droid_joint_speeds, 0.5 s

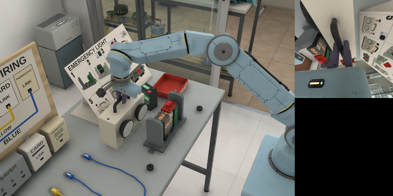R joints -5 45 29 60 -49 86 96, 682 199 194, 13 1 -99, 99 -1 13, 11. Torso joints 457. Camera 115 893 928, 42 -65 -64, -86 -51 -4

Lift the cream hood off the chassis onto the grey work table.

[0.00, 0.01, 0.00, 0.04, 0.01, -0.06, 0.03, 1.00, 0.000]
